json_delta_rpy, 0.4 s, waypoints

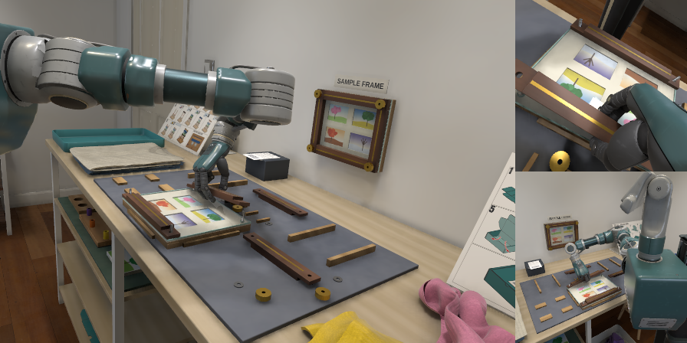R 306 -419 851, -8 -27 -96, -59 79 -17, 11, tips 15 36 122, 23 65 124, 6 60 121, -10 43 55, -21 38 55. Base. Camera -624 -460 1188, 96 -6 -27, -3 -99 10

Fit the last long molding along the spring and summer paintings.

{"arm": {"position": {"x": 0.0, "y": -0.8, "z": -10.5}, "rotation": {"roll": -0.7, "pitch": 1.0, "yaw": -0.5}, "grip": 0.00, "thumb": {"thumb_x": 0.6, "thumb_y": 10.2, "thumb_z": -3.9}, "index": {"index_x": -0.5, "index_y": -5.9, "index_z": -1.5}, "middle": {"middle_x": 0.0, "middle_y": -0.2, "middle_z": -0.1}, "ring": {"ring_x": 0.0, "ring_y": 0.2, "ring_z": -0.1}, "little": {"little_x": 0.8, "little_y": 0.0, "little_z": -0.2}}, "base": {"forward": -0.1, "left": -0.1, "turn_left": 0.0}}
